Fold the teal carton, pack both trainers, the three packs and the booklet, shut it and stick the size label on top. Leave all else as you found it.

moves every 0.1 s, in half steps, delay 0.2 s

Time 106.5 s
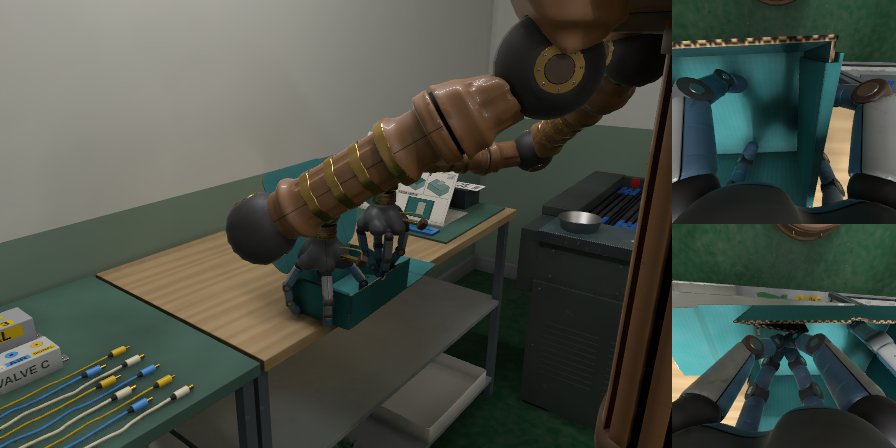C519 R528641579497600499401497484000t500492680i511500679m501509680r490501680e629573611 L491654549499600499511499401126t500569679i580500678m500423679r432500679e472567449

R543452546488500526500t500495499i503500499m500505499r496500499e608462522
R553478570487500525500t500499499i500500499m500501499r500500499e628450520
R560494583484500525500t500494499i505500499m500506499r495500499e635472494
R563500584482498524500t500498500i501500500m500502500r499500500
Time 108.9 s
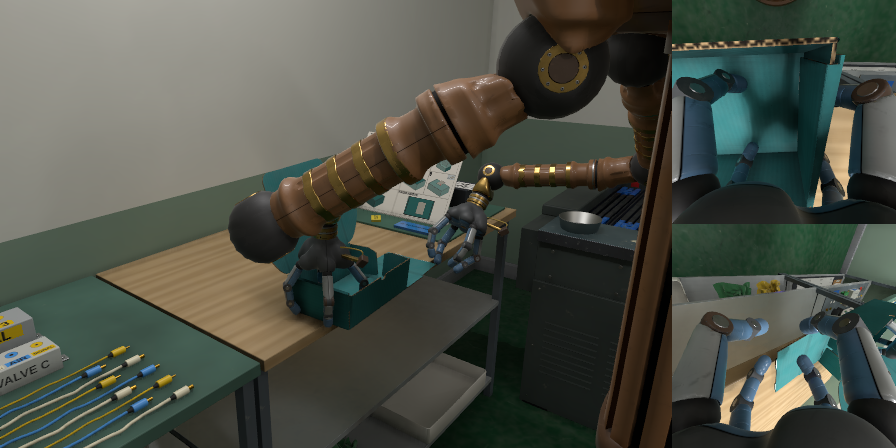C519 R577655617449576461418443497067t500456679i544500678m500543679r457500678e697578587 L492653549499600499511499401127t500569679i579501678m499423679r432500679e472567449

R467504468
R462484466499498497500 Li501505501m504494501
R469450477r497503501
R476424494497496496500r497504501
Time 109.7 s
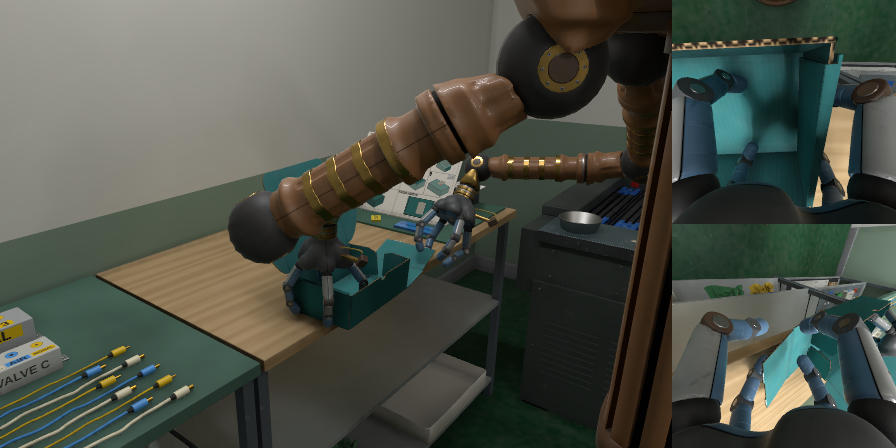C519 R566643611452577457416446497067t500456679i544500678m500543679r455500680e692577591 L492653549499600499511499401127t500569679i579500679m500422679r432500679e472567449

R438428493489496499500r501502499e445476547
R437432486488496501500r502502499e444482540
R435438476485496503500e443490530
R431446467483496507500r502501499e441500520
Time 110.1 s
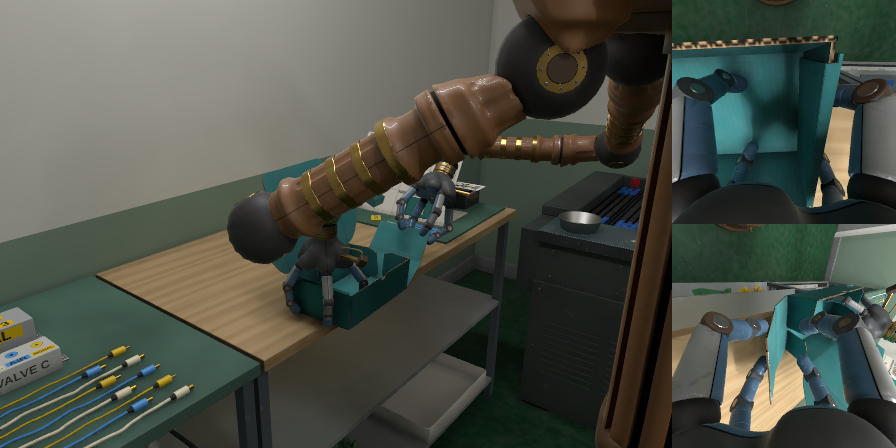C519 R553627610456574450414449499067t500456679i544500678m500543679r455500679e681570604 L492653549499600499511499401126t500569679i579500679m500423679r432500679e472567449

R431452460480498507500e442510514 Li500504502
R432462454479498509500r502501500e445520504
R435476449479498514500e451536489
R444490449483500514500e461536483 Lm504495500
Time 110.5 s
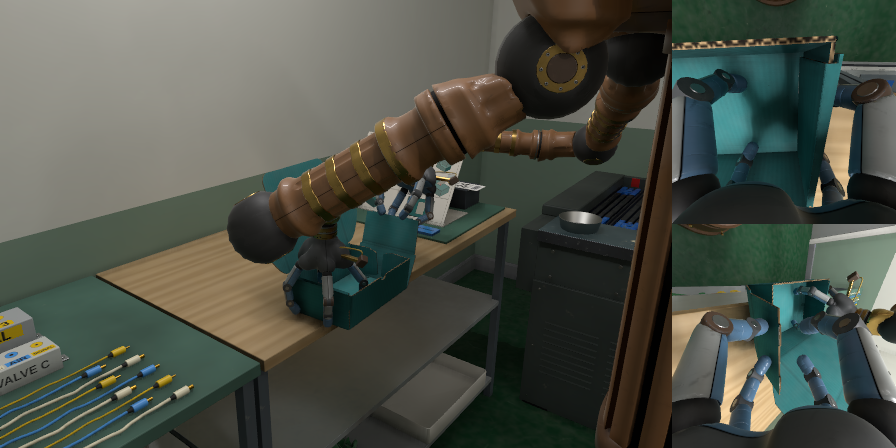C519 R538615603455565439416446504067t500456679i544500678m500543679r456500678e668569610 L492653549499600499511499401126t500569679i579500679m500423679r432500679e472567449

R455502453497502505500e471516495
R466506459511502492500
R470510459521500486500r499500500 Li499504501
R475516462524500486500
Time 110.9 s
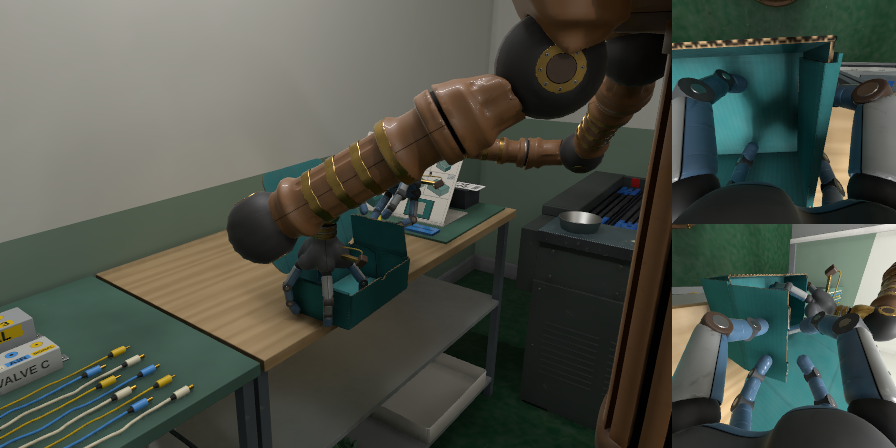C519 R526613593452559435419442507067t500456679i544500678m500543679r458501678e660574608 L492653549499600499511499401127t500569679i579500679m500422679r432500679e472567449

R483528461518500487500
R490532467511500492500
R495518479505500496500r498498501 Lm505496501
R499506493t500499501
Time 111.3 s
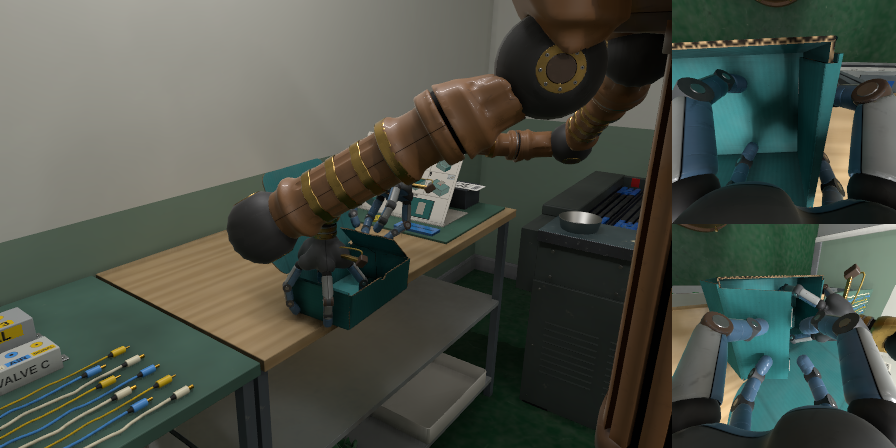C519 R521619585459572444413451499067t500457678i544500678m500543679r458502678e654569613 L492653549499600499511499401127t500569679i579500679m500422678r432500679e472567449

hold
hold
Rr499498501
Rt500498501
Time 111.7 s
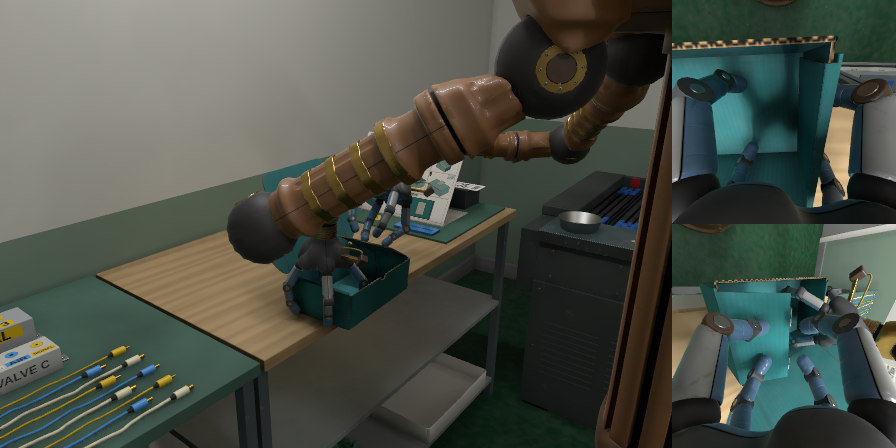C519 R521620584460574445412452499066t500458678i544500678m500543679r457501679e653569613 L492653549499600499511499401127t500569679i579500679m500422679r432500679e472567449

hold
R501502498t500503501i497500501m500496500r503499501
R502506501503500499500t500505500i496500500m500495500r505500500e498494504 Lm505497501
R504510505504500497500t500508500i492500500m500491500r509500500e497492505 Li498503501
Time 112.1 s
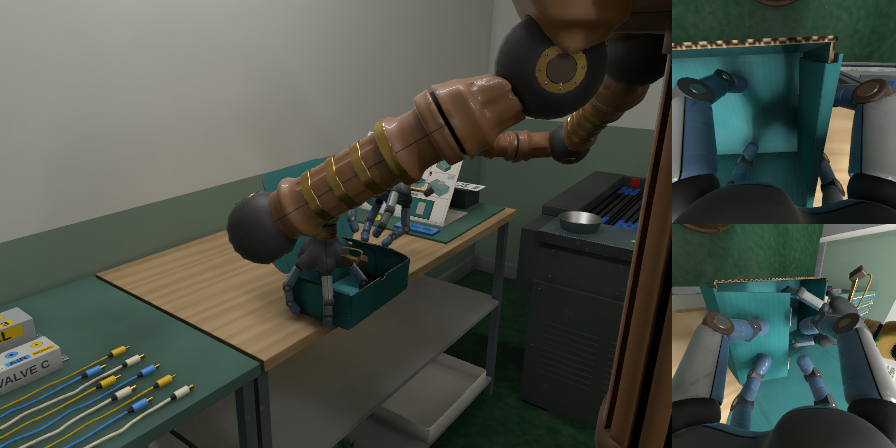C519 R521620584460574445412452499066t500457679i544500679m500543679r457500679e653569613 L492653549499600499511499401127t500569679i579500679m500422679r432500679e472567449

R504510505504500497500t500511500i488500500m500488500r512500500e497494505
R504510505504500497500t500512500i488500500m500487500r512499500
R503508506504500497500t500512500i488500500m500487500r513499500
R504510505504500497500t500512500i487500500m500487500r513499500 Li498503502
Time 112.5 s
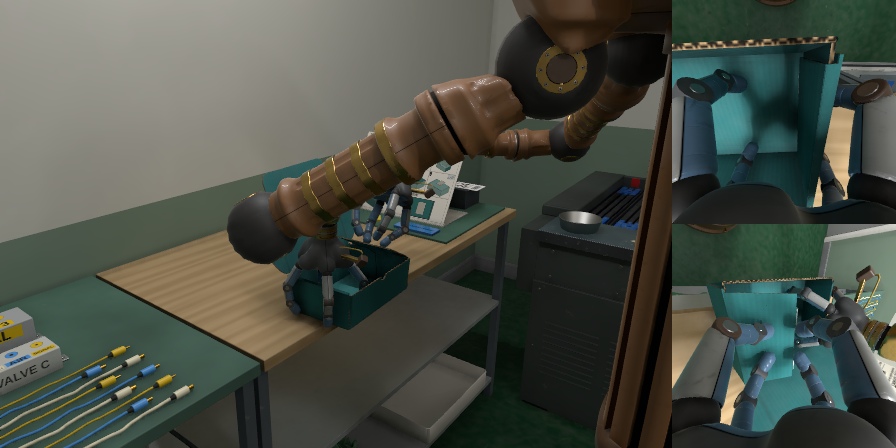C519 R522622585462576447412453498044t500469679i534500679m500533679r468501679e653568614 L492654549499600499511499401127t500569679i579500678m500422679r432500679e472567449

R504510502504500497500t500511500i487500500m500487499r513499500
R502506501t500505500i488500499m500493499r506499499
R500504500503500499500t500504500i493500499m500494499r505499499
R499502497507500495500t500507496i489500494m500489494r511499494 Lm506498502
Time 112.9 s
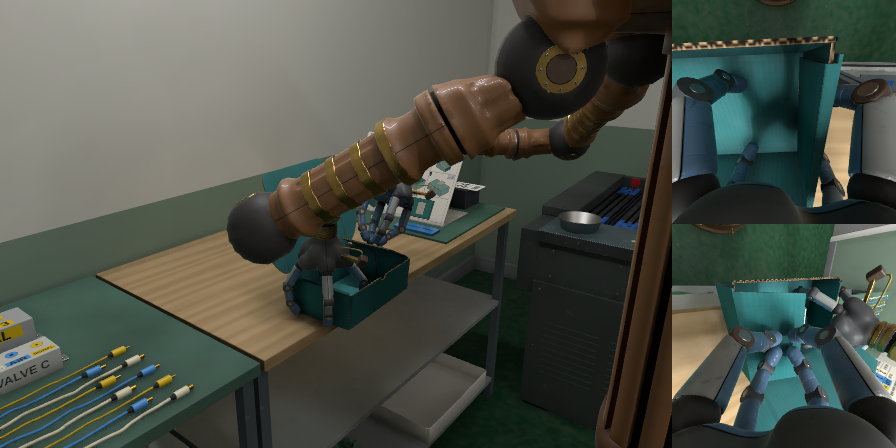C519 R523624586463578449411455496014t500484679i520500680m500518679r483501679e653567615 L492653549499600499511499401127t500569679i579500679m500422679r432500679e472567449

R495500493516500488500t500516490i477500484m500475484r525500484
R492500489523500483500t500522486i469500477m500468477r532500477
R492500486529500480500t500517489i475500482m500474481r527500481
R492500489526500482500t500495503i506500503m500505503r495500503
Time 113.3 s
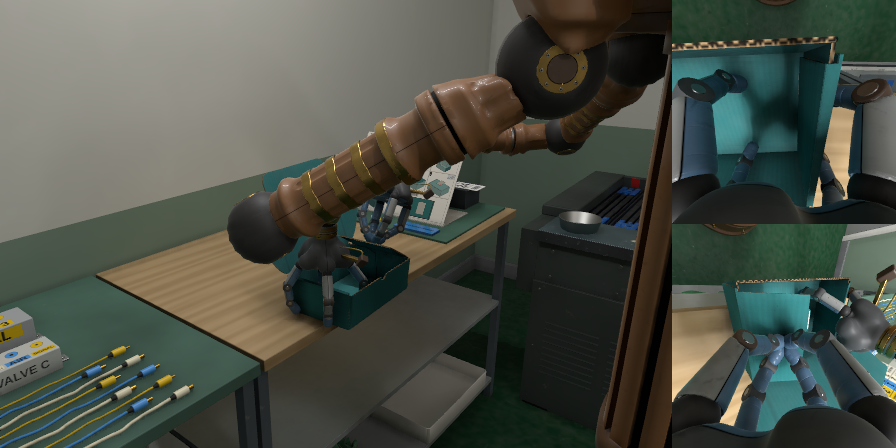C519 R523624586468584456408461493001t500490676i511500676m500510676r490500676e651564617 L492653549499600499511499401126t500569679i579500679m500423679r432500679e472567449

R495500493515500490500t500498501i500500501m499500500r501500500e465470515 Lm506497500
Rt500507496i489500494m499489494r512500493 Li497502501
Rt500516490i477501485m500477485r524500484
Rt500514491i479501486m500479486r522500485
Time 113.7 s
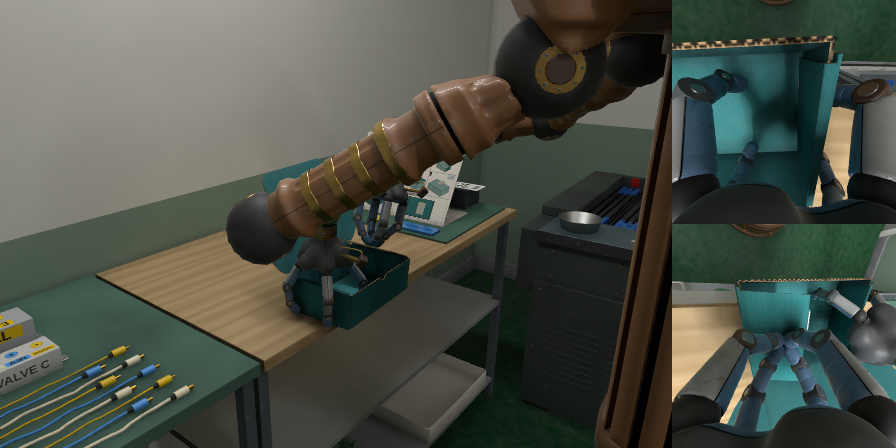C519 R522625585477592469405472488004t500487678i513499677m500512677r488500677e642555622 L491653549499600499511499401127t500569679i579500679m500423679r432500679e472567449

Rt500513492i481501488m500481488r519500487
Lm506498500
hold
Ri482501488
R502502501t500508495i488501492m500488492r513500491 Li497502502m505499501
R504504505503500499500t500501499i497501498m500498498r503500498
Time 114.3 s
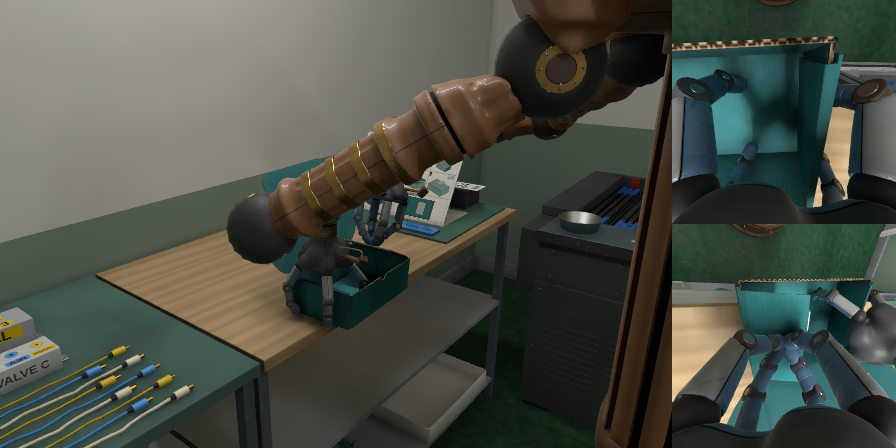C519 R522625585477592469405472488000t500489677i510499676m500509676r490500676e641554622 L492654549499600499511499401127t500569679i579500679m500422678r432500679e472567449

R505504507t500489502i510501502m500511502r489500502
R505504507503500499500t500494502i506500502m500507502r493500502 Lm504500501
R506506506t500490502i511500503m500511503r489500502
R506506506502500496500t500497501r495500502
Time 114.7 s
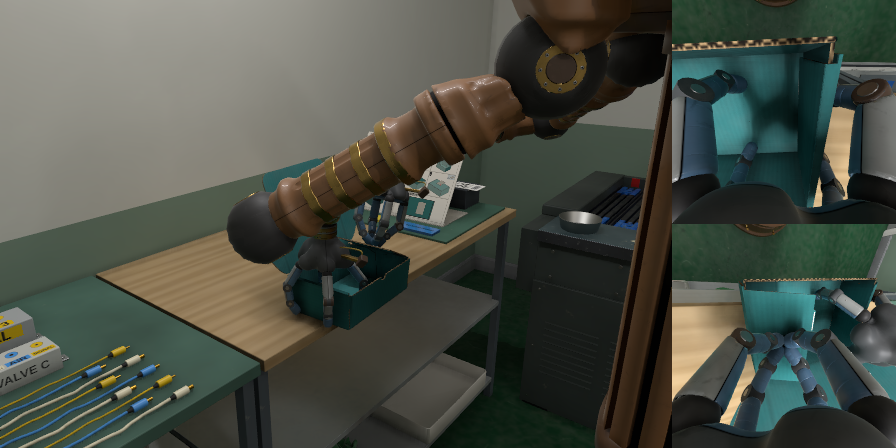C519 R523625587477593470405473488010t500484678i514500676m500514676r485500677e642554622 L492653549499600499511499401127t500569679i579500679m501422679r432500679e472567449

R508506507t500492500i513500502m499513502r492500501
R506504506504500497500t500498500i508500501m499508501r498500500 Lm504501501
R505506507t500494500i512499501m499512501r494500500
R505506507t500498500i508499501m499508501r497500500
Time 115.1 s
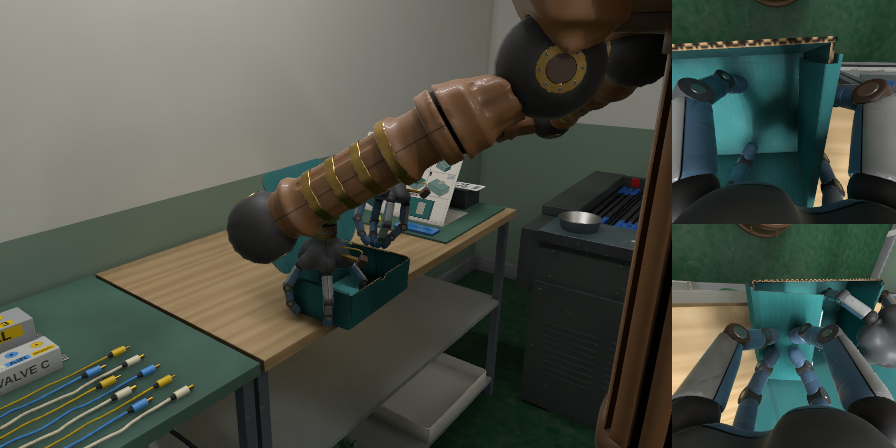C519 R525626589479593471404474487028t500476679i524500679m501524679r477500679e643554622 L492653549499600499511499401127t500569679i579500679m501422679r432500679e472567449

R508506507503500499500t500493500i512499500m499512500r492500500
R508504507504500497500t500497500i507499501m499507501r496500500
R505504507t500493500i511499500m499511500r492500500
R503504506t500496500i506499500m499506500r496500500
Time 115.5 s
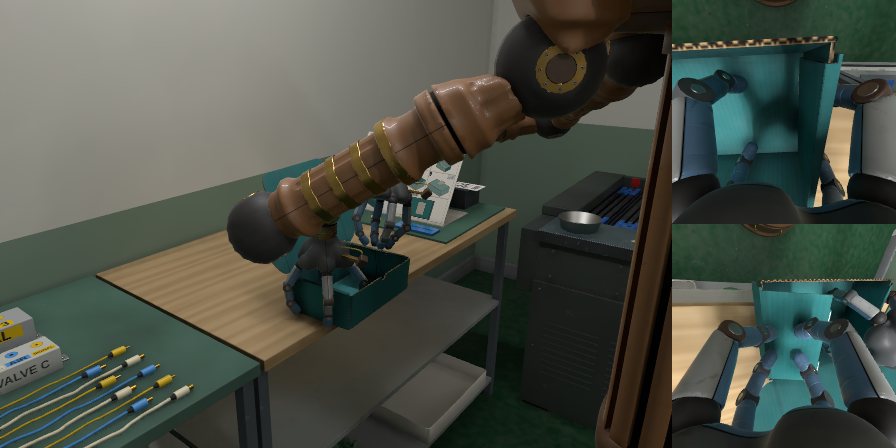C519 R526628590479594473404475487044t500471679i535500679m500535679r471500679e644554622 L492653549499600499510499401127t500569679i579500679m500422679r432500679e472567449

R504504505503500499500t500492500i510499500m499510500r491500500 Li497502501m503502502
R504504502t500488500i514500500m499514500r488500500
R501508498500500500500t500484500i519500499m499519499r484500500
R496512495494500503500t500483500i523500498m499523498r482500500
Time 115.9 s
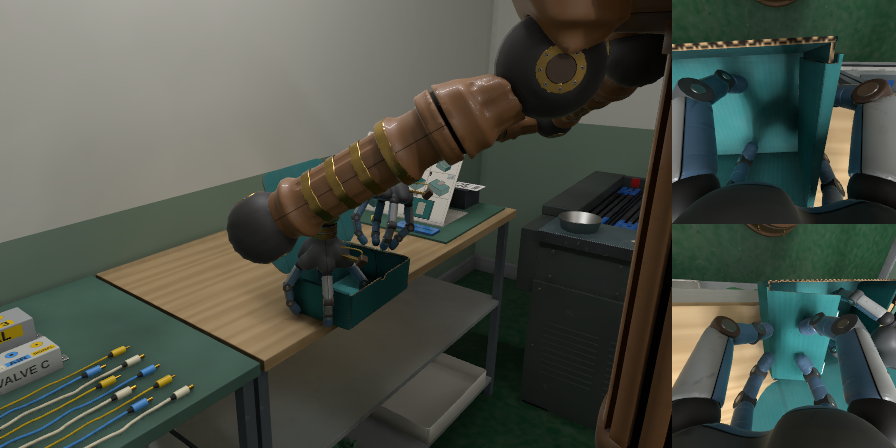C519 R527628592480594474404476487060t500463679i543500678m500543678r464500679e644553622 L492653549499600499510499401127t500569679i579500679m500422679r432500679e472567449

R493518492490500506500t500483500i526500498m500525498r482500500
R493522492489500508500t500497500i512500500m500512500r495500500e508524489 Li498502501
R495520493488500509500t500497500i505500501m500509500r495500500 Lm504502501
R499514497488500509500t500496500i501500501m501501501r495500500
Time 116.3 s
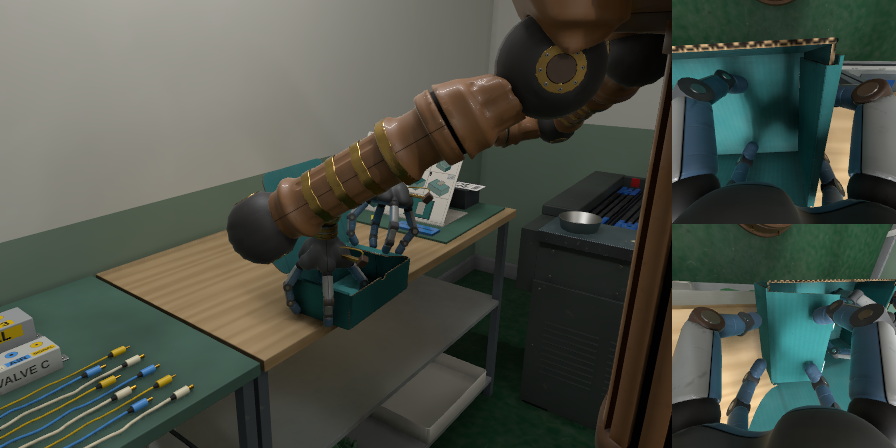C519 R527631591477592469405472488107t500442679i569500676m499569677r443500679e646556621 L492653549499600499510499401127t500569679i578500679m500423679r432500679e472567449

R501508498488500509500i500500501m501498501
R502506501489500508500t500497500i498500502m501491502r497500500 Li498501502m503502500
R501508498504502497500i496500502m500491502
R497510494525502484500i493500501m500491501
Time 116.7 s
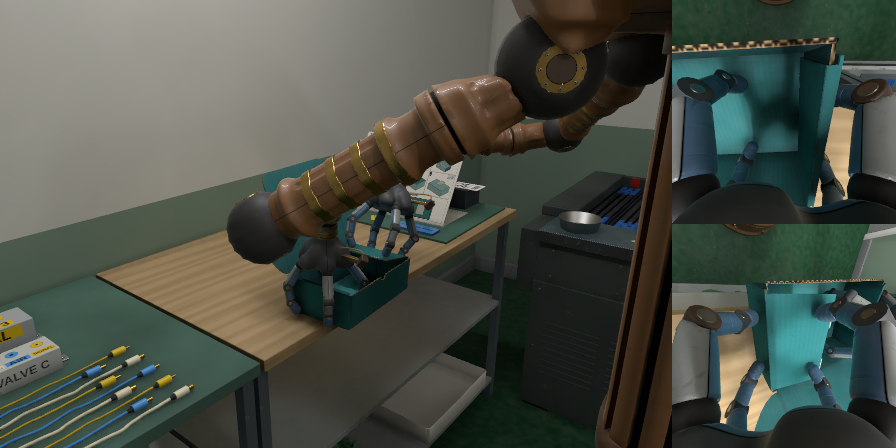C519 R526634591471587460407465491112t500439679i571500678m500571678r439500679e650562618 L492653549499600499510499401126t500569679i578500679m500423679r432500679e472567449

R494514490534500475500i493500500m499492500
R494516490535500473500i494500500m499493500e419452524
R497510494525500484500i495500500e441464516 Li499501502
Ri498500500e474484506
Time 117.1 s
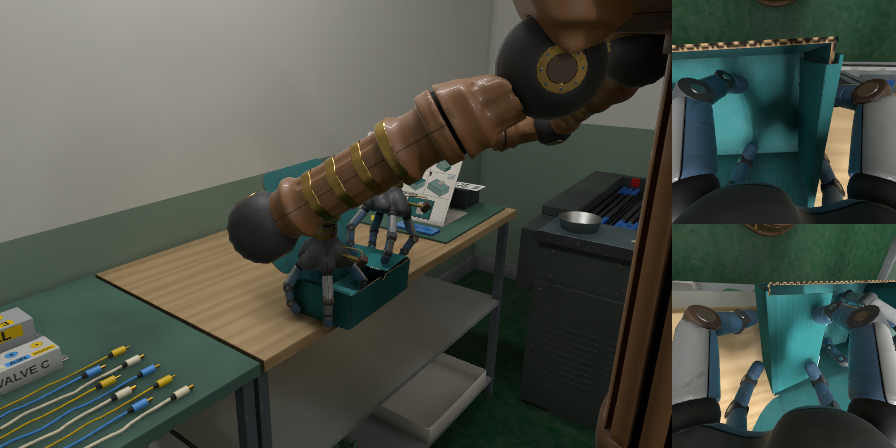C519 R526637590482595475403478487105t500438679i565500679m500563679r438500679e643558620 L492653549499600499510499401127t500569679i578500679m500422679r432500679e472567449

Ri498500500 Lm503503501
hold
Ri498500500m500498500
hold
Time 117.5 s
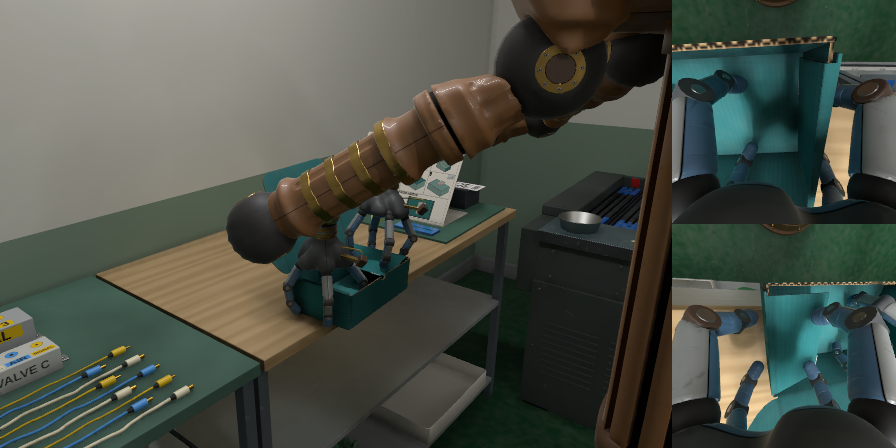C519 R526638590486597483403483485102t500438679i563500679m500560679r438500679e637553622 L492653549499600499510499401127t500569679i579500679m500422679r432500679e472567449

Li499502501m503504501
Rm501499500
R500508500505500496500t500498500i500499500m501501499r498500500
R500524500516500488500m501502499
R502538501522500485500m500503499
R503542506521500486500i501499500
